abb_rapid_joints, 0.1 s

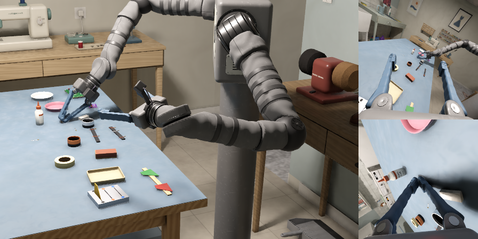R joints 94 19 -136 88 25 -25 -163, 673 -37 16, 59 40 -70, -59 -39 -71, 0. L joints -36 43 50 112 -67 78 -74, 380 437 253, 67 -74 -7, -69 -65 32, 124. Camera 171 1908 765, 3 -93 -36, -100 -3 2
T_ROB_R: MoveAbsJ [94.3,18.9,-136.1,88.1,25.2,-25.3,-162.9], vmax, fine, tool0;
T_ROB_R: g_MoveTo 0.0;
T_ROB_L: MoveAbsJ [-35.9,42.6,50.0,112.3,-67.4,77.8,-74.5], vmax, fine, tool0;
T_ROB_L: g_MoveTo 124.0;

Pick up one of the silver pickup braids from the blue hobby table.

T_ROB_R: MoveAbsJ [93.8,19.9,-136.3,88.1,24.4,-24.8,-163.0], vmax, fine, tool0;
T_ROB_L: MoveAbsJ [-35.9,42.7,49.9,112.3,-67.4,77.7,-74.4], vmax, fine, tool0;
